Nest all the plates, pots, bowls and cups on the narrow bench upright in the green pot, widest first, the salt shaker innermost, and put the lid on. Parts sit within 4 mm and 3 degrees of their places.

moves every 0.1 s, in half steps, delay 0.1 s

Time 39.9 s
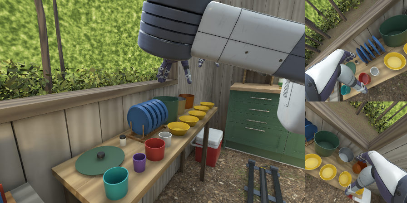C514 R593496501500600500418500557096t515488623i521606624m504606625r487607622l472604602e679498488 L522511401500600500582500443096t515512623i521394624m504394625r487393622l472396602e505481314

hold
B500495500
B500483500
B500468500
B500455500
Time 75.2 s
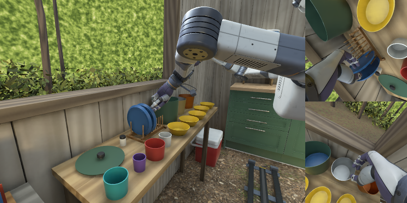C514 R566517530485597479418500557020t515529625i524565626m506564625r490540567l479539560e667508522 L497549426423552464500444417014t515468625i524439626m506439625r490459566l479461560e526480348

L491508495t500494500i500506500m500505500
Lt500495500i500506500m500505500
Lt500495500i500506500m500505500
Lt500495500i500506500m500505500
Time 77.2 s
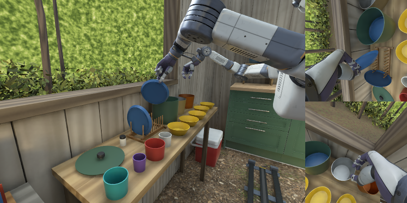C514 R566517530486597479418500557020t515529625i524565626m506564625r490540567l479539560e667508522 L513514454464586465538480410000t514461625i524451625m506446626r490458557l479459552e533467365

L545460582541454474500e520496556
L547460583541452474500e522496552
L547464583541452474500e524496553
L547470583540452476500
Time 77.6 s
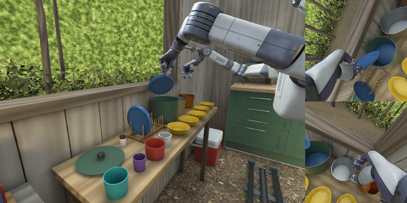C514 R566517530486597479418500557020t515529625i524565626m506564625r490540567l479539560e667508522 L522508470486597482561494421000t514461625i524451625m507446626r490457557l479459552e537466377

L541480569535460480500
L531490553526470484500
L516496529516484491500
L505500512t506477490i498505497m498512493r500499499l500499499
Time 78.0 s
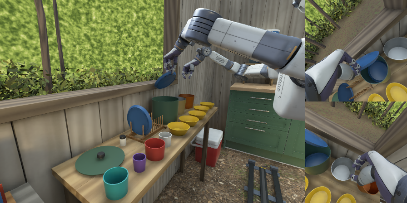C514 R566517530486597479418500557020t515529625i524565626m506564625r490540567l479539560e667508522 L529505483500600500577500436000t514461625i524451625m507446626r490457557l479459552e541467384

hold
hold
hold
L500514500
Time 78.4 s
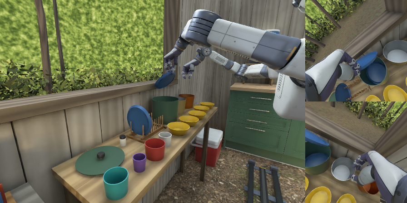C514 R566517530485597479418500557020t515529625i524565626m506564625r490540567l479539560e667508522 L529505482500600500576500436000t514461625i524451625m505447625r490457556l478458551e540468384

L500532500
L499562497
L496584495e483530493
L496600495e483536493
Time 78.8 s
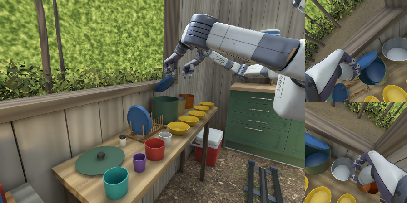C514 R566517530485597479418500557020t515529625i524565626m506564625r490540567l479539560e667508522 L529517482500600500576500435000t514461625i524451625m505447625r490457556l478458551e538472383

L496604495e484542496
L497610496e485550499
L497608496e487550502
L500600496e491546504
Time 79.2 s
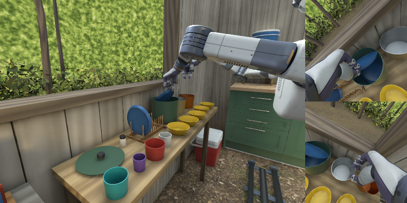C514 R566517530485597479418500557020t515529625i524565626m506564625r490540567l479539560e667508522 L528538481500600500576500435000t514461625i524451625m505447625r490457556l478458551e535482383

L503590495498498499500
L505574494496500495500
L509560496492500489500
L509548496486500484500
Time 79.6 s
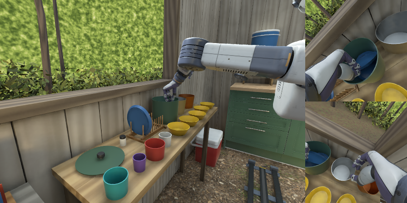C514 R566517530485597479418500557020t515529625i524565626m506564625r490540567l479539560e667509522 L529554480504600497576495436000t515461625i524451625m505447625r490457556l478458551e534490384

L511544497481500476500
L510538498477500474500i498506497m500509495
L508536497477500474500t504481493i499503499m500506497
L503526499482500482500t501492498i500501500m500501500
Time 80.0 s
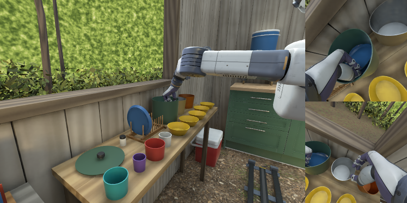C514 R566517530485597479418500557020t515529625i524565626m506564625r490540567l479539560e667509522 L532562479520596483574474438000t516465626i523452625m505449623r490457556l478458551e537496389

L499516502489500487500t499498499i501498501m500498501
L496506503493500492500t499500499i501494502m500496501
L499502502t499501499i500494501m499494500
Lt500504499i499488500m500492501r500502503l500502504
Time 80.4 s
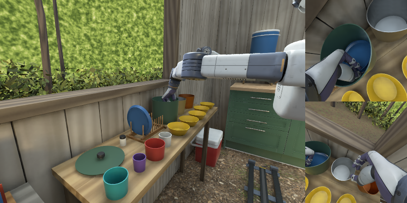C514 R566517530486597479418500557020t515529625i524565626m506564625r490540567l479539560e667509522 L532564479526594478572465440006t515467625i524448626m505445625r490457556l478458551e538498392

Lt500503499i500487499m501495501r500501503l500501503
Lt500502499i501491500r500502506l501502506
Li501498499m501499500r500501503l500500503
L500496500l500500503
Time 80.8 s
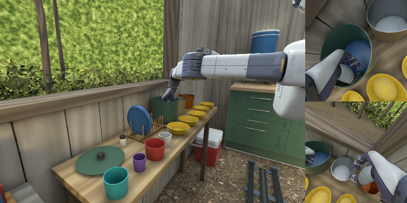C514 R566517530486597479418500557020t515529625i524565626m506564625r490540567l479539560e667509522 L531564479526594478572465440015t515468624i524437626m506440625r490459562l478460556e538498392

L499488502i500503499r500500502l500500502
L497476505502500501500t499502500r500500503e503480504
L493456510504500505500r500500502
L490436511506500510500t500499500r500500502l500500501
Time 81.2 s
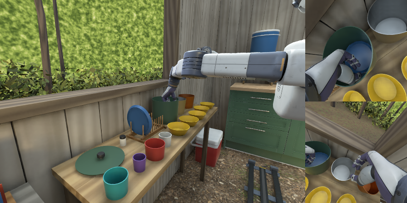C514 R566517530485597479418500557020t515529625i524565626m506564625r490540567l479539560e667509522 L531559480525594479572467439015t515470624i524439625m506439625r490459564l478460558e539495393

L491424500509504516500t500498500
L489420487510510523500t500501500i500496500m500496500l501501501
L482428466504520527500r500501501
L475442448492530528500e481450450
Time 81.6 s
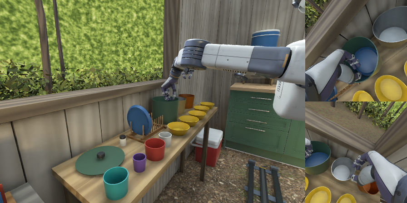C514 R566517530485597479418500557020t515529625i524565626m506564625r490540567l479539560e667509522 L528544478509598482572481433018t515470624i524437625m506436625r490459565l479461559e536486386

L467458430481542528500e481456447
L460472418472548528500e482458443
L455484409465550529500
L455490406463552528500
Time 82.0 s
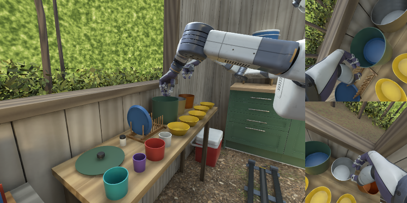C514 R566517530485597479418500557020t515529625i524565626m506564625r490540567l479539560e667508522 L518537459478591464548478415020t515470624i524436625m506435625r490460566l479461559e533477375

L454496403463552528500
L455504402463552528500
L455512402463552528500e487484425
L456516402463552528500e489486422
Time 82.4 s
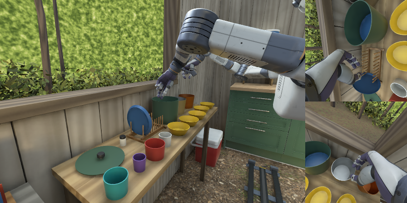C514 R566517530485597479418500557020t515529625i524565626m506564625r490540567l479539560e667508522 L508537439447573457520462410020t515470624i524436625m506435625r490460566l479461559e529474360

L457520405465550527500e492492421
L461524411468546526500e493500424
L470520432476536519500e497502442
L479512458485524512500
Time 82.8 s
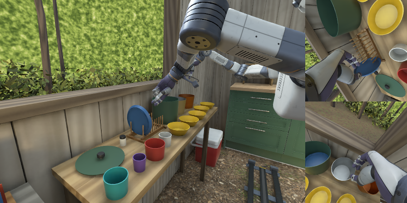C514 R566517530485597479418500557020t515529625i524565626m506564625r490540567l479539560e667508522 L500540424426556463503447415020t515470624i524436625m506435625r490460566l479461559e528473345

L490506481
L498502495496502503500
hold
hold
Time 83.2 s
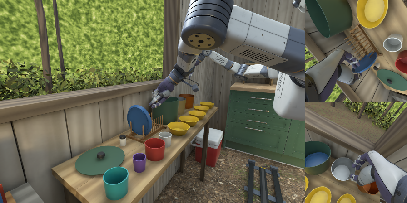C514 R566517530485597479418500557020t515529625i524565626m506564625r490540567l479539560e667508522 L499541421422552464501444417020t515470624i524436625m506435625r490460566l479461559e528473343

L498502499
L496504498
L492508498
L487512495
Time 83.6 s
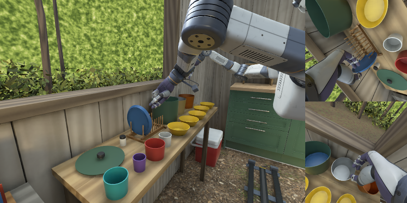C514 R566517530485597479418500557020t515529625i524565626m506564625r490540567l479539560e667508522 L498542421423552464501444417020t515470624i524436625m506435625r490460566l479461559e528474343

L481518492
L479522489
L477524488
L476526490
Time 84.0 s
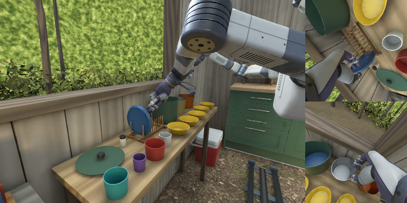C514 R566517530485597479418500557020t515529625i524565626m506564625r490540567l479539560e667508522 L494547419423552464501444417020t515470624i524436625m506435625r490460566l479461559e528476341

L478524491t500496501i500505500m500505500
L485516494500502500500
L493508496t500496500i500505500m500505500
Lt500494500i499505500m500505500
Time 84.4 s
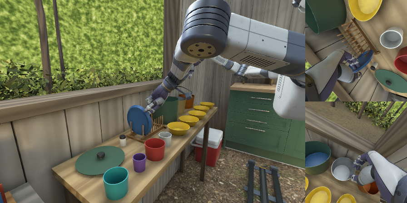C514 R566517530485597479418500557020t515529625i524565626m506564625r490540567l479539560e667508522 L491549418422552465500444417011t515466625i524441625m506441625r490460566l479461559e527479340

Li500505500m500505500
L500500500t500495500i500505500m500506500
Lt500495500i500505500m500506500
Lt500497500i500503500m500501500
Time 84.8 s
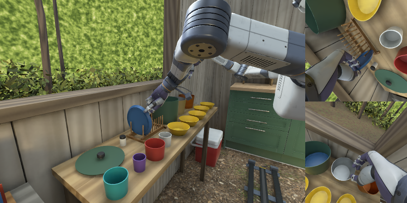C514 R566517530485597479418500557020t515529625i524565626m506564625r490540567l479539560e667508522 L491549418422552465500444417001t515462625i524446626m506446626r490460566l479461559e527479340

L498494499t501492497i499503498m500503497r500500499l500500499
L498484499t501491496m500504497r500500498l500500498
L500460500t501488496i498506498m499507497r500500497l500500497
L502436501t501488496m499509497r500500497e510466489
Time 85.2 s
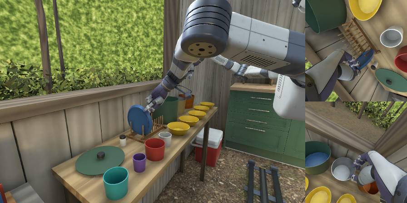C514 R566517530486597479418500557020t515529625i524565626m506564625r490540567l479539560e667508522 L491544418422552465500444417000t514460624i523448625m506445626r490460563l479461557e527477339

L504416502501498498500t502487496i499506498r500500497l501500498e514458491
L508410506504496497500t502486495m499510496l501499498e514458494
L518414516507490495500t502484494i499506498m499510495r500499498
L533420528516482491500
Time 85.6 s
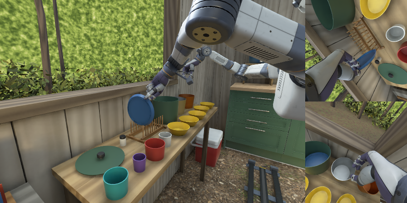C514 R566517530485597479418500557020t515529625i524565626m506564625r490540567l479539560e667508522 L494527420426556463502447415000t514460624i524448625m506446626r491460561l479460555e530469338

L549430544524472485500t503482493i498507497m499511494r500499498l500499498
L561436559530464482500
L567444569534458479500t503480492i498508497r499499498l500500498e513470557
L566448576535456476500t503479492m499512494r499499498l500499498e515472558
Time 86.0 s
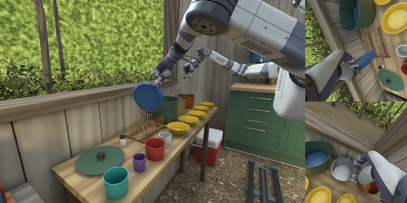C514 R566517530486597479418500557020t515529625i524565626m506564625r490540567l479539560e667508522 L505516430441571461517463409000t515460624i524448625m507446626r490459559l479459553e532464346

L563452578535458476500e516476560
L560458584537458477500e515484562
L554464587537458477500i497509496m497513493r500499498l500500499e517488566
L546470592536458478500e518494568
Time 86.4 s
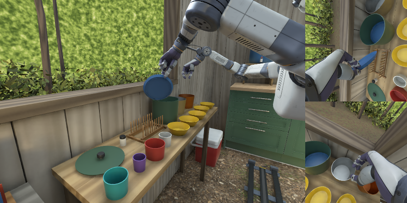C514 R566517530486597479418500557020t515529625i524565626m506564625r490540567l479539560e667508522 L518508447466588467540482410000t515459624i524448625m507446626r490458557l478458551e535460359

L541476598537458477500e521498572
L535482600537458477500
L528486601536458478500
L525490599534460479500
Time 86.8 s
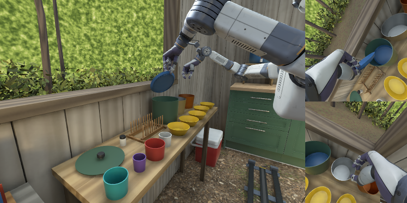C514 R566517530486597479418500557020t515529625i524565626m506564625r490540567l479539560e667509522 L526504468488598484563495423000t514459625i524447626m503447626r490458556l478458551e539460373

L519496584530466482500
L511500560523476487500
L505500534513486493500
Le507496508
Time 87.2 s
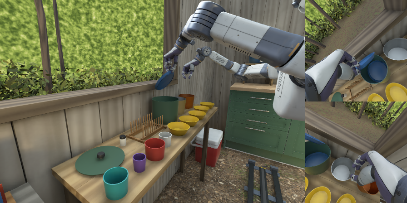C514 R566517530486597479418500557020t515529625i524565626m506564625r490540567l479539560e667509522 L529504482500600499576499435000t514459625i524447626m503447626r490458556l478458551e542463383

hold
L500498500502500501500
hold
L500500500
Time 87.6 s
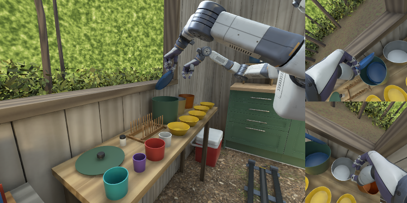C514 R566517530485597479418500557020t515529625i524565626m506564625r490540567l479539560e667509522 L529504483500600500577500436000t514459625i524447626m503448626r490458556l478458551e543463383

L501502498
L501514498
L500530500
L500560500t502480491i497511495r500499500
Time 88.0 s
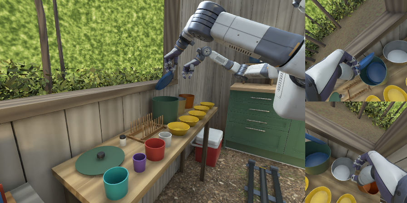C514 R566517530485597479418500557020t515529625i524565626m506564625r490540567l479539560e667509522 L529507482500600500577500436000t514459625i524447626m503448626r490458556l478458551e542464383

L500586500
L500602500e483538502
L500606500e486538506
L502606501e487542507
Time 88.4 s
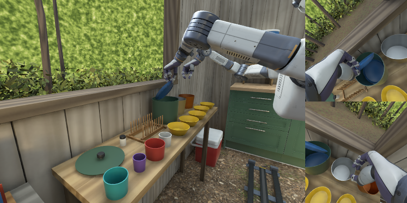C514 R566517530486597479418500557020t515529625i524565626m506564625r490540567l479539560e667508522 L529529483500600500577500436000t514460624i522447625m503448626r490457556l478458551e539471383

L502606501e488548510
L503600499e491546509
L504590497499500497500e494540511
L507574495495500493500t501480492
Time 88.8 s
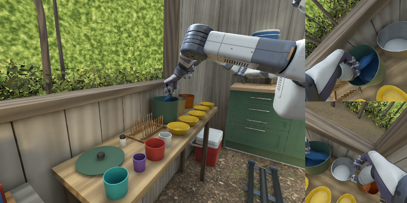C514 R566517530486597479418500557020t515529625i524565626m506564625r490540567l479539560e667508522 L529547482501600499577499436000t514460624i522447625m503448626r490457556l478458551e537480385

L508560493491500491500
L506550492486500484500
L506544492481500476500
L504538493477500474500
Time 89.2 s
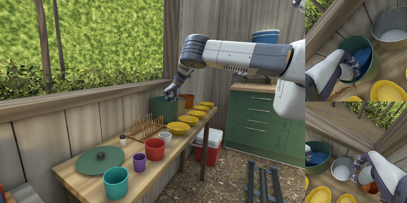C514 R566517530485597479418500557020t515529625i524565626m506564625r490540567l479539560e667508522 L531557481512599490576485437000t514462625i522449625m503450624r490457556l478458551e537487388

L505534496479500475500t501482494i499506498m502507497
L501526498483500480500t500492498i500501500m501501500
L497516501487500486500t500498499i500496501m499498501
Lt500500499i500495501m498496501
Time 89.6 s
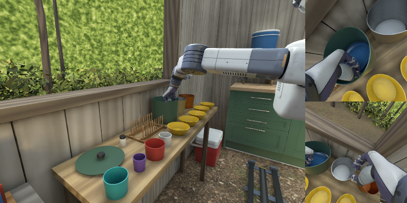C514 R566517530485597479418500557020t515529625i524565626m506564625r490540567l479539560e667508522 L532563480526594478572466439003t514467626i522449625m504449624r490457556l478458551e539493392

Lt500501499i500492501m498494501
Lt500502498i501490500m500491500r500502503l500501504
Lt501502498m502493500r500503504l500501503
Lt501501499i501497500r500502507l501502506
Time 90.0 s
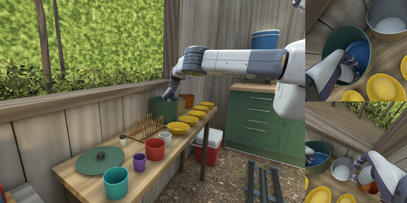C514 R566517530486597479418500557020t515529625i524565626m506564625r490540567l479539560e667508522 L532563480526594478572466440012t514467624i522440625m504441625r490459559l478459554e539494393

Lt501501500m502499500l500500503
Lr500501503l500500503
R498502495502500501500 L499492502t501501501r500500502l500500502
R497508489504500500500 L495482504i501500500m501500500r500500502
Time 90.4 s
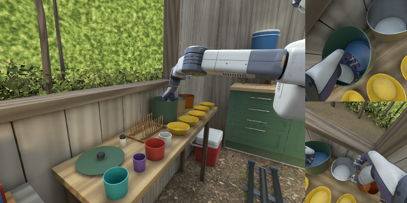C514 R566517530485597479418500557020t515529625i524565626m506564625r490540567l479539560e667509522 L532562480526594478572466440013t515467624i523440625m505440625r490460564l478460558e539493393

R494538481512502499500 L492460507504500502500r500500502
R491574475521502500500 L489442508506500505500t500499500l501500501e500466496
R488598471525502500500 L487430500511500513500r500500501e492452477
R491602470525502500500 L488426489518498518500t500503500i500496500m500496500l500501501e483444459
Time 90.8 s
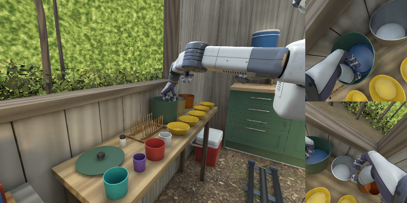C514 R564530526485599491419493558020t515529625i524565626m506564625r490540567l479539560e669513521 L530552481522596482573472438013t515467624i524440625m506440625r490460566l479460559e539487392

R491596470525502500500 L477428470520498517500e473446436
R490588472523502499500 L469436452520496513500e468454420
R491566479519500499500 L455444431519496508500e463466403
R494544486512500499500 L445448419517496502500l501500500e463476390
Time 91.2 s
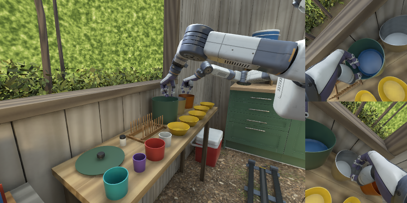C514 R562548521486599508419484557020t515529625i524565626m506564625r490540567l479539560e669520520 L522537470512599497577489437020t515471624i524436625m506436625r490460566l478461560e533478376

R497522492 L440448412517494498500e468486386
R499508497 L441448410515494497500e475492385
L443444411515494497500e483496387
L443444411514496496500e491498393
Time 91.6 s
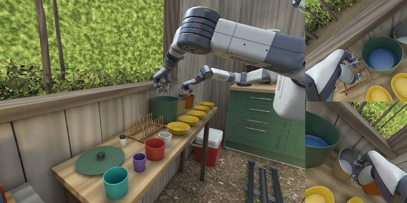C514 R562550520486599509419483556020t515529625i524565626m506564625r490540567l479539560e669521519 L512528455513599508579495439020t515471624i524436625m506436625r490460566l479461560e528475352

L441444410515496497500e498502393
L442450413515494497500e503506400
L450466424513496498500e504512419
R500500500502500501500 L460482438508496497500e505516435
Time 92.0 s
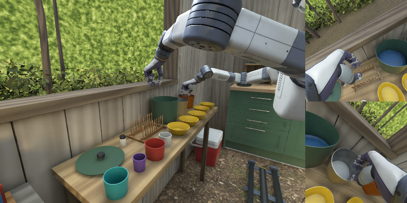C514 R562550520486599509419483556020t515529625i524565626m506564625r490540567l479539560e669522519 L500517436514597520581500442020t515471624i524436625m506436625r490460566l479461560e528477332

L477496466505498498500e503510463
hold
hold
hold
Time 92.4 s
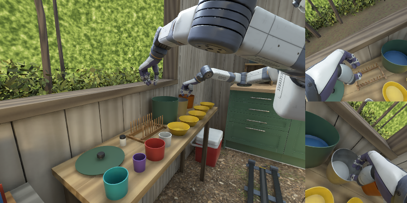C514 R562550520485598510419482556020t515529625i524565626m506564625r490540567l479539560e670522519 L498517433515597521582500443020t515471624i524436625m506436625r490460566l479461560e529478327

L500500500
R501496498
R503490495
R507492483
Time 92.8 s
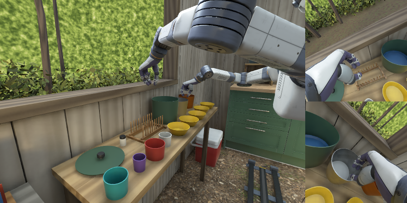C514 R562550520485598510419482556020t515529625i524565626m506564625r490540567l479539560e670521519 L498517433515597521582500443020t515471624i524436625m506436625r490460566l479461560e529478327

R513502462
R514508456
R508506472
R502502492
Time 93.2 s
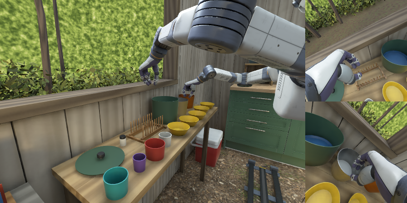C514 R565550513485598510419482556020t515529625i524565626m506564625r490540567l479539560e670522519 L498517433515597521582500443020t515471624i524436625m506436625r490460566l479461560e529478327

hold
hold
R500506500
R500516500
R500530500
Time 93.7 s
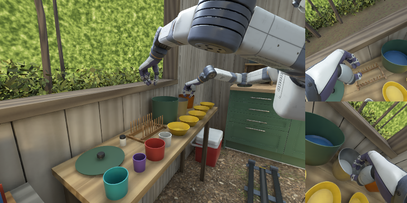C514 R564551513485598510419482556020t515529625i524565626m506564625r490540567l479539560e670523519 L498517433515597521582500443020t515471624i524436625m506436625r490460566l479461560e529478327

R500540500t500506500i500494500m500495500
R500542500
R500534500t500506500i500494500m500494500
R500520500t500505500i500494500m500494500
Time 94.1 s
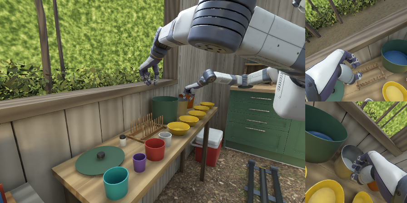C514 R564559513485598510419482556009t515535625i524559626m506559626r490540567l479539560e671526518 L498517433515597521582500443020t515471624i524436625m506436625r490460566l479461560e529478327

Rt500505500i500494500m500494500
Rt500505500i500493500m500494500
Rt500501499i500497499m500499499
Rt501513495i498493497m499494496r500500498l500500499
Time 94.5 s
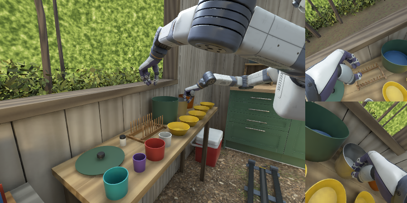C514 R564560513485598510419482556001t515538625i524554627m507554626r490540567l479539560e672526518 L498517433515597521582500443020t515471624i524436625m506436625r490460566l479461560e529478327

Rt503526488i496488493m499489493r500500497l500500497
Rt505535482i496486492m499486492r500500497
R500498500502500501500t505533483r500500497l501500497
R501492498505500507500t506532484i498484492m500485492r500500497
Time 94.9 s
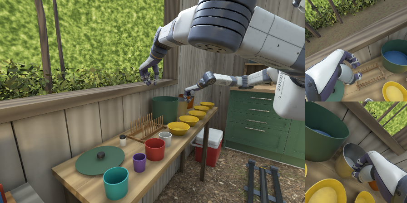C514 R564560513485598510419482556000t513540624i521553625m502553624r490540563l479540557e672527518 L498517433515597521582500443020t515471624i524436625m506436625r490460566l479461560e529478327

R504480497512500515500r500500497l501501498
R506466497518502525500i500481492m503486493r500500497l500500498
R510448494520502526500e530492502
R512428490516500522500t504530485i501480491m501486492r500501497l500500498
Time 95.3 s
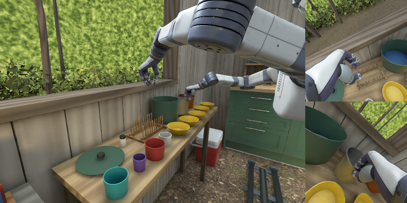C514 R565554513471594520424465554000t516542623i518556626m504552625r490540560l479540554e676527518 L498517433515597521582500443020t515471624i524436625m506436625r490460566l479461560e529478327

R514408491509500514500t502529486i501478490l500501498
R515394488503500506500
R516390486t499530485i496481491r500501498l500501498
R514392482e485454512
